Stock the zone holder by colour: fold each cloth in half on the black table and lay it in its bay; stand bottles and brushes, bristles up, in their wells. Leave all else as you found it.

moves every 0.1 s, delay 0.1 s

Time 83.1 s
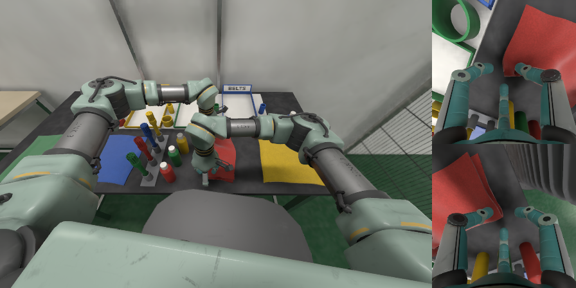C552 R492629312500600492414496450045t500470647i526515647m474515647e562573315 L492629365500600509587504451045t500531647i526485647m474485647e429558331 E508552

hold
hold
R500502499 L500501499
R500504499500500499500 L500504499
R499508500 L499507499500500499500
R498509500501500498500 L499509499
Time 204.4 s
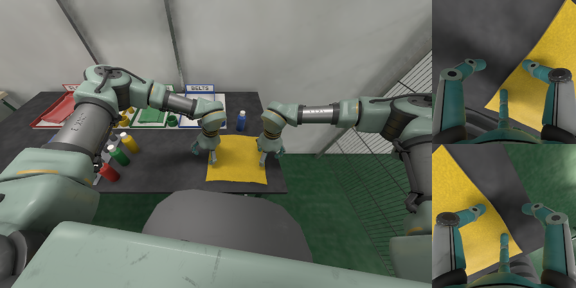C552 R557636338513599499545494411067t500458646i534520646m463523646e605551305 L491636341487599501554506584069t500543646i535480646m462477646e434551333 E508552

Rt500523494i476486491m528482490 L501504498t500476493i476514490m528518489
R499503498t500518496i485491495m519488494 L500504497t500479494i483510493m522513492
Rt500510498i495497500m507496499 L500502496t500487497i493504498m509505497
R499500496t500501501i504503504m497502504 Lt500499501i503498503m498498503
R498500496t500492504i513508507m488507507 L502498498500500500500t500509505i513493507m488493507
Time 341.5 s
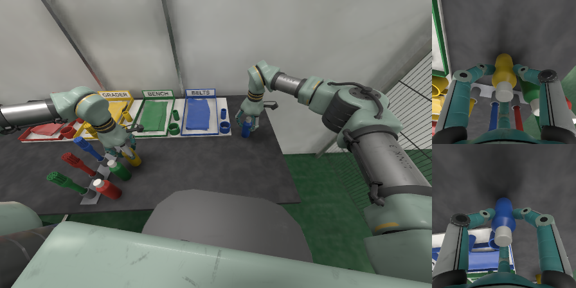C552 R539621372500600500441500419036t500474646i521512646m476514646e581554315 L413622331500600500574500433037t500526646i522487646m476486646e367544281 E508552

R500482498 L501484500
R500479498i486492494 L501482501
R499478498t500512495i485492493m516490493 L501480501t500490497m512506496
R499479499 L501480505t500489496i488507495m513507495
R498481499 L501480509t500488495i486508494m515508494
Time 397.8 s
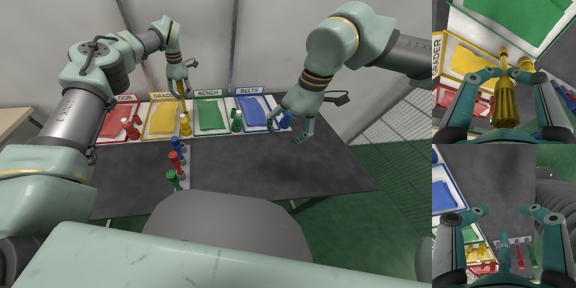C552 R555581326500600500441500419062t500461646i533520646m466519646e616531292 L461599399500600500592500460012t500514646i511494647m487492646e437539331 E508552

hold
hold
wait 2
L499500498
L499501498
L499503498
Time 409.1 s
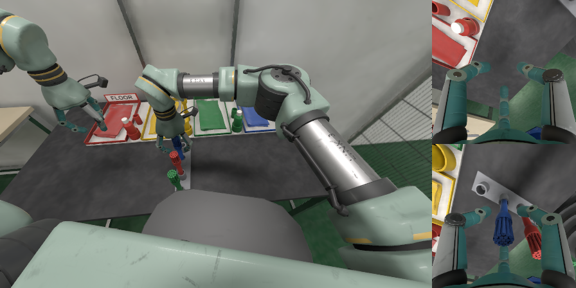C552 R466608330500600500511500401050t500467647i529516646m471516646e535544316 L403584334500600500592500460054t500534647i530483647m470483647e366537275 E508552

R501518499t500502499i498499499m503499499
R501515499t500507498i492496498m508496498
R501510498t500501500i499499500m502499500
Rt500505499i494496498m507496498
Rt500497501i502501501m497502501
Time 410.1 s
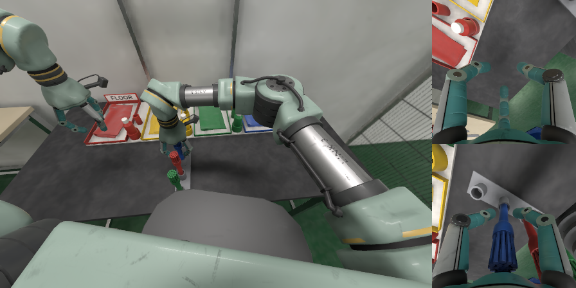C552 R466615330500600500511500401033t500475646i522513646m480512647e535548316 L403584334500600500592500460054t500534647i530483647m470483647e366537275 E508552

Rt500504500i496498500
Rt500504500i496498500m504497500
Rt500504500i496497500m505497500
Rt500504500i496497500m505497500
Rt500504500i496497500m505497500
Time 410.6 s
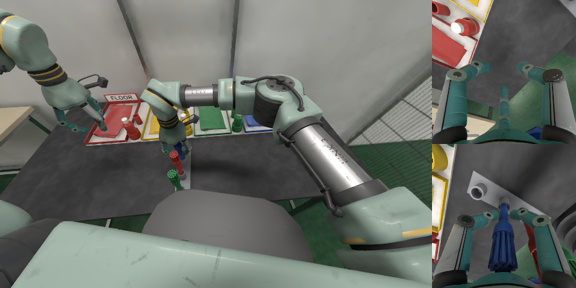C552 R466615330500600500511500401019t500482646i516509647m486508647e535548316 L403584334500600500592500460054t500534647i530483647m470483647e366537275 E508552

Rt500504500i496498500m505497500
Rt500505500i496498500m505497500
Rt500502499i496498498m505497497
Rt500507496i490494494m511494493
R501499499t500512493i484491490m516491489
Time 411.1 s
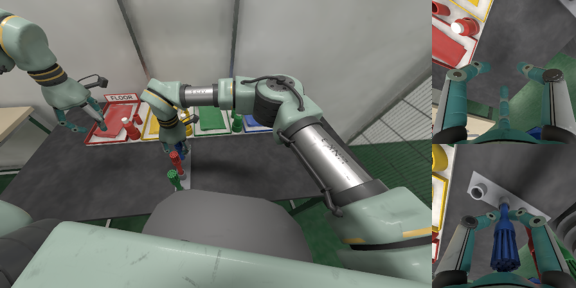C552 R466615330500600500511500401014t500484647i514508647m489506647e535548316 L403584334500600500592500460054t500534647i530483647m470483647e366537275 E508552

Ri484491490m516491489
hold
Rm515491490
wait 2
R501496499
R501492499
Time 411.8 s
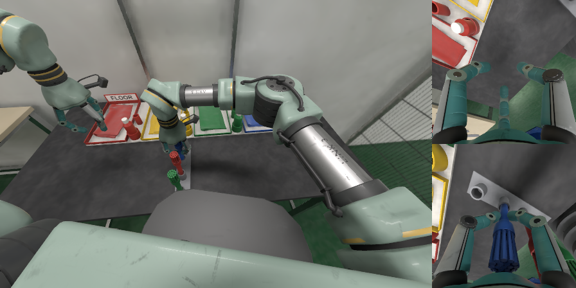C552 R466615330500600500511500401012t500485646i514507646m490506646e535548316 L403584334500600500592500460054t500534647i530483647m470483647e366537275 E508552

R501488499
R501486499
R501484498
R501482498
R501480498
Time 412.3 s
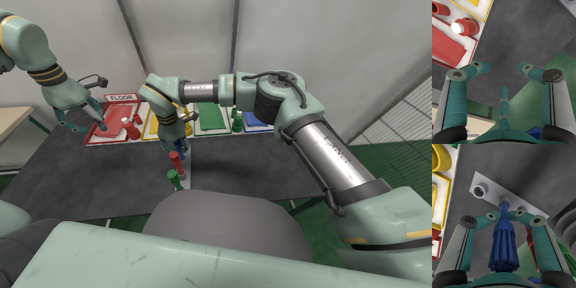C552 R466611330500600500511500401012t500485646i514507646m490506646e535546316 L403584334500600500592500460054t500534647i530483647m470483647e366537275 E508552

R501479499
R501479499
R502479499
R505478501
R510477504
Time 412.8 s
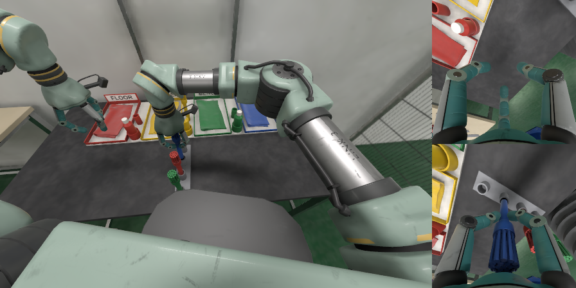C552 R466603330500600500511500401012t500485646i513507646m490506646e535539315 L403584334500600500592500460054t500534647i530483647m470483647e366537275 E508552

R517476509
R524475512
R530476512
R531479511
R524485507
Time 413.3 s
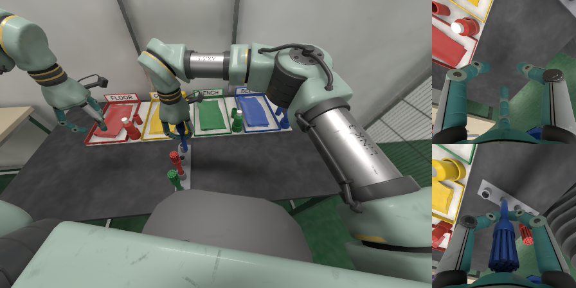C552 R474594334500600500511500401012t500485646i513507646m490506646e543533316 L403584334500600500592500460054t500534647i530483647m470483647e366537275 E508552

hold
hold
hold
hold
hold
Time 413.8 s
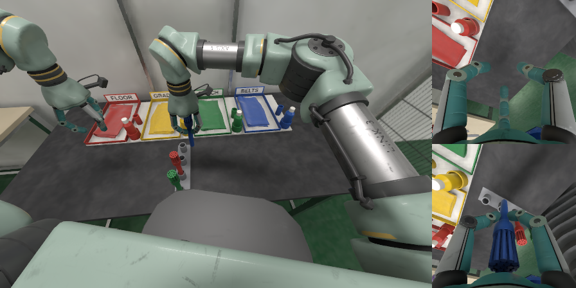C552 R478591336500600500511500401012t500485646i513507646m490506646e546532316 L403584334500600500592500460054t500534647i530483647m470483647e365537275 E508552

R514496499500503500500 L514498495
R527492500500505500500 L527498490
R540489501500508500500 L540498486
R547489500500509500500t500512494i485490491m514492491e542499501 L547498483
R552489499499509500500 L551499482
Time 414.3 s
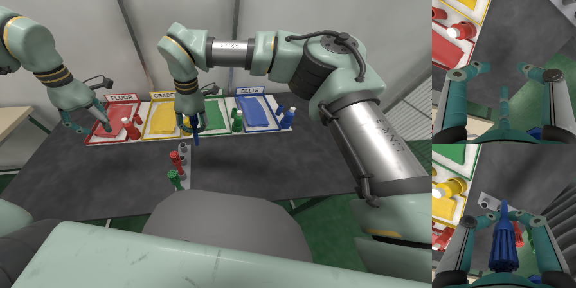C552 R486589337500600500505500400012t500485646i513507646m490506646e556530316 L411584331500600500592500460054t500534647i530483647m470483647e367536278 E508552

R555490498500509500500 L554499481
R559490497500509500500 L555499480
R561490496500509500500 L556499480
R563490495500509500500 L555499480
R564491495499509500500 L554499481
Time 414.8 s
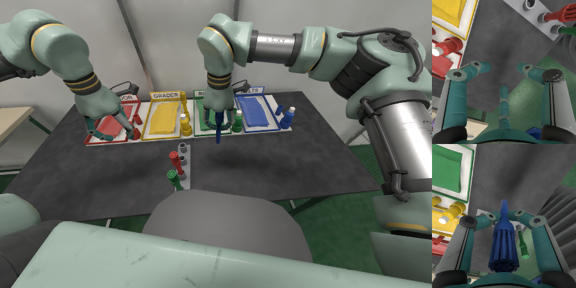C552 R508586336500600500492500400012t500485646i514507646m490506646e578529313 L432584324500600500592501460054t500534647i530483647m470483647e374531289 E508552

R565492494500509500500 L550499482
R564493494500509500500 L546499484
R563493494500509500500 L541500485
R561493493499509499500 L538501486
R558494493499509499500 L536504487
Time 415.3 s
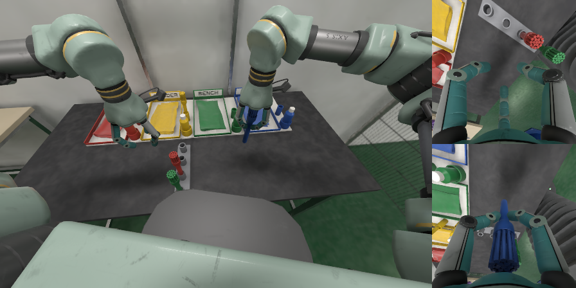C552 R533583335499600500480500402012t500485646i514507646m490506646e600528304 L450584318500600500592500460054t500534647i530483647m470483647e384528302 E508552

R555495493500509499500 L535506488e529496526
R550495493500509500500 L532508489
R546496493500509500500 L529508490
R540497493500509500500 L524508492
R533497494500508500500 L518506494
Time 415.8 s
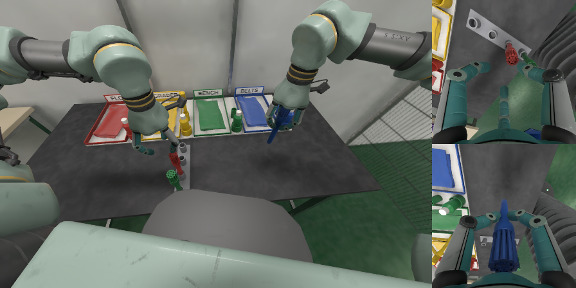C552 R554581332500600500468500405012t500485646i514507646m490506646e614528294 L463587314500600500592500460054t500534647i530483647m470483647e394526311 E508552

R522498496500506500500 L511504496
R511498497 L505502497
hold
hold
hold
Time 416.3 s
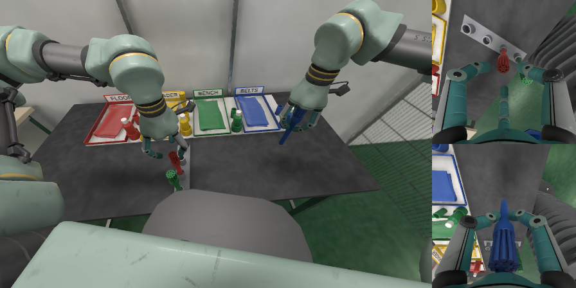C552 R561581332500600500461500408012t500485646i514507646m490506646e618528290 L467589313500600500592500460054t500534647i530483647m470483647e397527313 E508552

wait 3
R499498499
hold
hold
R499499499
hold
hold
L500501499
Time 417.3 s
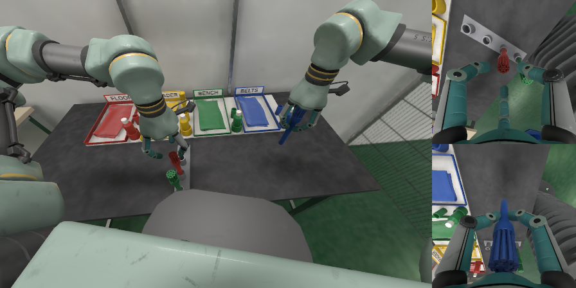C552 R561581332500600500461500408012t500485646i514507646m490506646e618528290 L467589313500600500592500460054t500534647i530483647m470483647e397527313 E508552

L499505499
L499509499
L499511499
L499513499
L500514499
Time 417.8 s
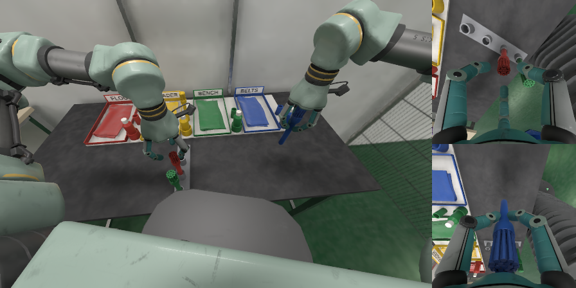C552 R561581332500600500461500408012t500485646i514507646m490506646e618528290 L467592313500600500592500460054t500534647i530483647m470483647e397529314 E508552

L500516499
L500517499
L500519499
L500520499
Rt501513493i485491491m513492492 L500521498
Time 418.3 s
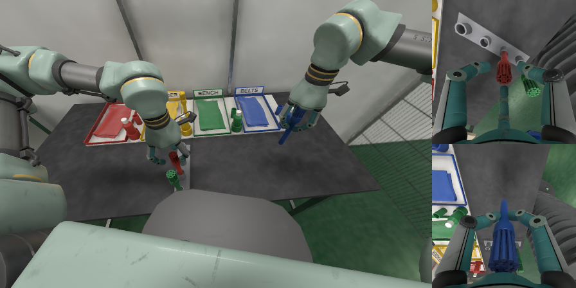C552 R561581332500600500461500408012t500485646i514507646m490506646e618528290 L467600313500600500592500460054t500534647i530483647m470483647e397534315 E508552

L500520499
L500520498
L500520499t500499500
L500520499t500495499i495503499m505503499
L500520499t500496500i497502500m503502500
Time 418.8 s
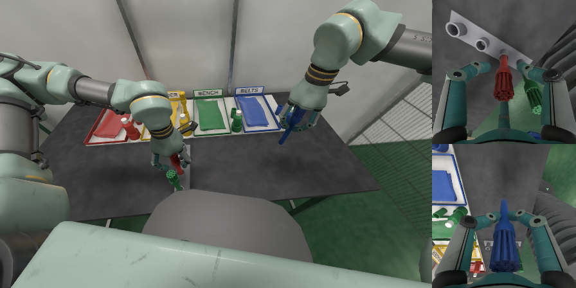C552 R561581332500600500461500408012t500485646i514507646m490506646e618528290 L467608313500600500592500460051t500533647i530483646m471483646e397540317 E508552

L500519499t500497499i497502499m503502499
L500516499t500493498i491505497m508505497
L500510498t500498500i498501500m502501500
Lt500495499i494503499m506503499
Lt500504501i503498502m497498502
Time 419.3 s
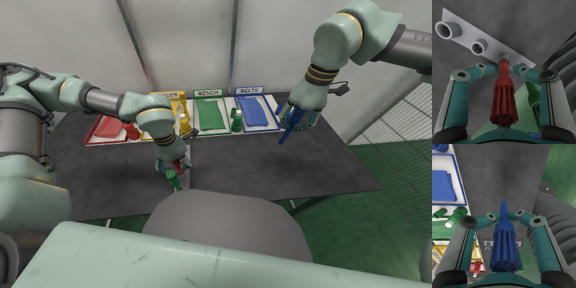C552 R561581332500600500461500408012t500485646i513507646m490506646e618528290 L467614313500600500592500460037t500527646i523487645m477487645e398544317 E508552

Lt500498501i499500501m501500501
L500499499t500498501i498501501m502501501
hold
Lt500495500i496502500m504502500
Lt500495500i496502500m504502500
Lt500495500i496502500m504502500
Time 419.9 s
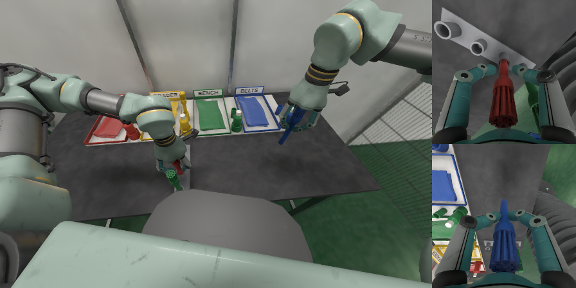C552 R561581332500600500461500408012t500485646i513507646m490506646e618528290 L467615313500600500592500460032t500524646i521488646m479488646e398544317 E508552

Lt500495500i496502500m504502500
Lt500495500i496502500m504502500
Lt500495500i496502500m504502500
Lt500495500i496503500m504502500
Lt500495500i496503500m504503500
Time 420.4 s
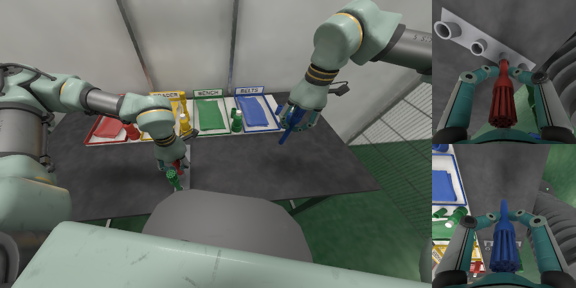C552 R561581332500600500461500408012t500485646i514507646m490506646e618528290 L467615313500600500592500460017t500515647i515491647m486491646e398544317 E508552

Lt500499499i499501499m501501499
Lt500495497i493505496m507504496
Lt500490494i487508492m513508492
Lt500487493i484509490m516509490
Lm515509491
